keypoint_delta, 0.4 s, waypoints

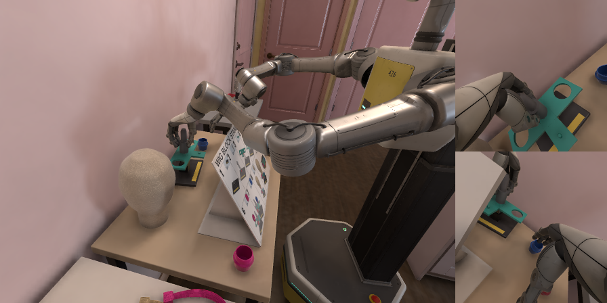R 21 439 933, -1 100 -9, -100 0 9, 104, tips 8 -19 128, 25 122 129, 6 122 130, -11 123 126. L -149 412 761, 0 100 -1, 94 0 -35, 28, tips 15 -30 134, 25 -76 135, 7 -72 135, -11 -69 131. Base. Camera 558, 3 50 86, 100 -5 0

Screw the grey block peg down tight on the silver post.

R500500500500500500500500500t500500500r500499501 L499501498468500487533500514t500489497i499512497m500504499r500499500 B500500500
